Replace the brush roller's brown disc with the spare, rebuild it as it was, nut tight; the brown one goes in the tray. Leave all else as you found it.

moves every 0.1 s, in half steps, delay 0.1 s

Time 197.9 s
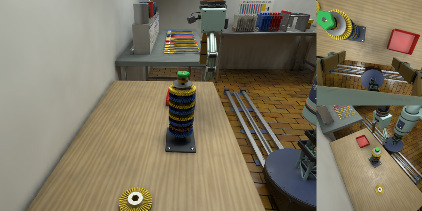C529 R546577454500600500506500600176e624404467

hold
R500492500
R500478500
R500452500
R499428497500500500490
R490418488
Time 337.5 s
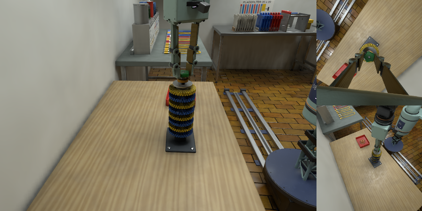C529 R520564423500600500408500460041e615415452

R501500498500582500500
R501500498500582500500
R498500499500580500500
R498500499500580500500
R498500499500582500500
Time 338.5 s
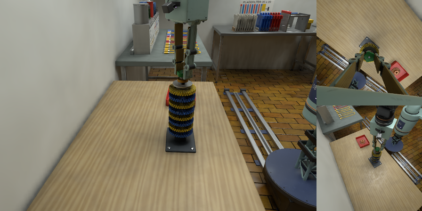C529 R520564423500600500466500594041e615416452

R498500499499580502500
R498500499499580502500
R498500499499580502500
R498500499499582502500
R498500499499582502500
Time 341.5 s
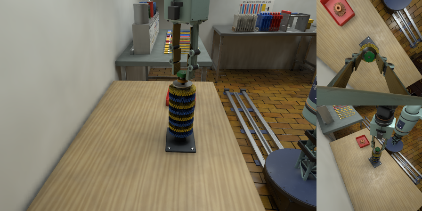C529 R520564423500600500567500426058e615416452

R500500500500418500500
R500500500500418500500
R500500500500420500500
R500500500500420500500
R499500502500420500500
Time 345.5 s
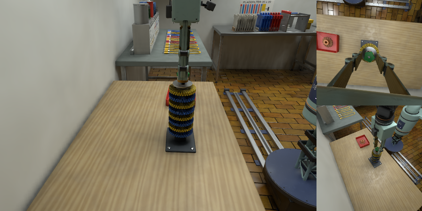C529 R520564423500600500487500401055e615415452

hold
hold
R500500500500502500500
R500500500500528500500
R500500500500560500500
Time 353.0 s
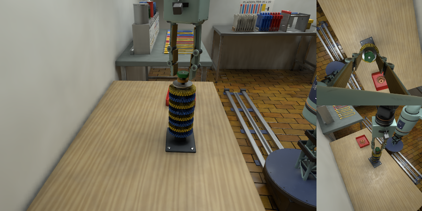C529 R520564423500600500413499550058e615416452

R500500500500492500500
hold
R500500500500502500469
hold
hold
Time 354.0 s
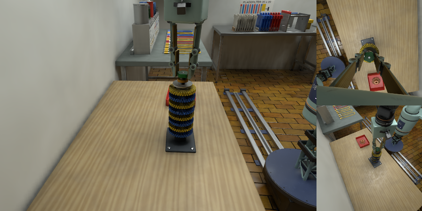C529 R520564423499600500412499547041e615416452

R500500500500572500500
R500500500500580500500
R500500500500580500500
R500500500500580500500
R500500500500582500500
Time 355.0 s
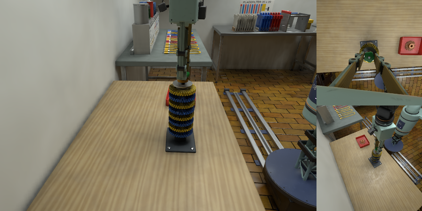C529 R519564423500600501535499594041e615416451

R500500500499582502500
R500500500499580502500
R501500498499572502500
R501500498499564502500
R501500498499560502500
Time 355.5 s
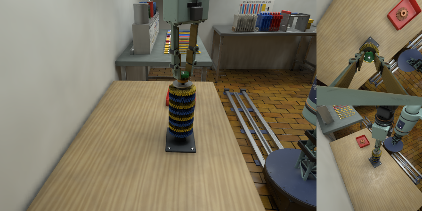C529 R520564423500600501589499546041e615416451

R500500500499558502500
R500500500499556502500
R501500498499556502500
R501500498499556502500
R501500498499556502500
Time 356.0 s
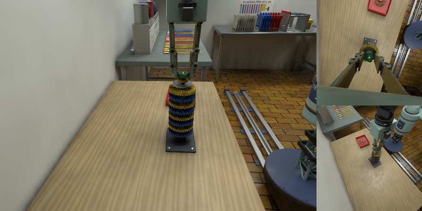C529 R520564423501600501600500494041e615416452

R500500500499558502500
R498500499499558502500
R499500497499560502500
R499500497499558502500
R498500499499542502500
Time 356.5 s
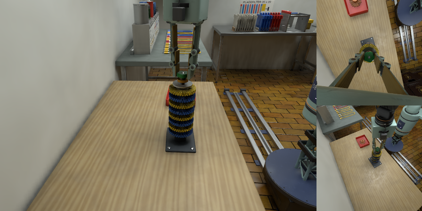C529 R520564423500600500584500446041e615416452

hold
R502500501
hold
R502500501500504500525
hold
hold
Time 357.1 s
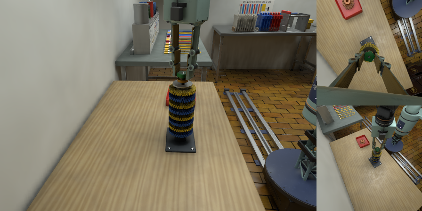C529 R519564423499600500577500437042e615416452

hold
R498500499
hold
R500500500501502498504
R500490500
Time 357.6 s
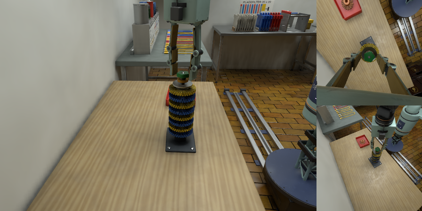C529 R520564423500600500576500435070e615416452

R500476500500500500512
R502454501
R500434500500500500515
R500426500
R500426500500500500507
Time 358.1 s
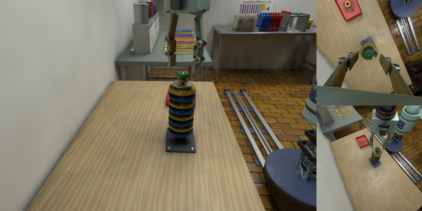C529 R520555423500600500576500435093e618412453

R500444500
R500464500
R498486499
R500496500
hold
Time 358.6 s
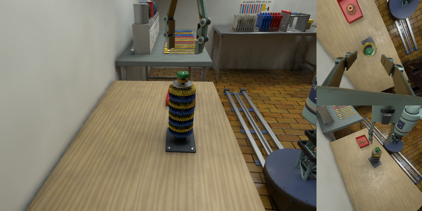C529 R520542423499600500576501435099e623408454

hold
hold
hold
hold
hold
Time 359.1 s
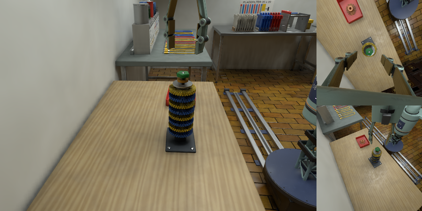C529 R520542423500600500576500435100e623408454

hold
hold
hold
hold
hold
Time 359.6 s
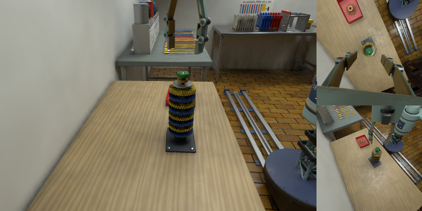C529 R520542423500600500576500435100e623408454

done
